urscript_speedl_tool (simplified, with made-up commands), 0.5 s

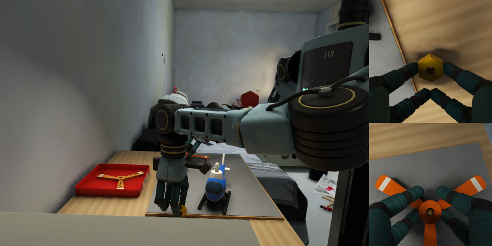R 17 306 971, -53 84 10, 19 0 98, 14, tips 19 -16 130, 19 14 130, -19 21 131, -19 -21 131. L -21 304 512, 0 100 0, -26 0 -96, 26, tips 19 21 131, 19 -21 131, -19 -6 126, -19 6 126. Base. Camera 1114, 1 18 98, 100 -3 0

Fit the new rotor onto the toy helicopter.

right: speedl(in_tool([0.000, 0.000, 0.000, 0.00, 0.00, 0.00]), a=5)
right: rq_move(253)
right: set_thumb([0.000, 0.004, -0.001])
right: set_index([0.000, -0.006, -0.002])
right: set_middle([0.000, -0.006, -0.003])
right: set_ring([0.000, 0.006, -0.003])
left: speedl(in_tool([0.000, 0.000, 0.000, 0.00, 0.00, 0.00]), a=5)
left: rq_move(230)
left: set_thumb([0.000, 0.000, 0.000])
left: set_index([0.000, 0.000, 0.000])
left: set_middle([0.000, 0.000, 0.000])
left: set_ring([0.000, 0.000, 0.000])
set_base([0.000, 0.000, 0.000])
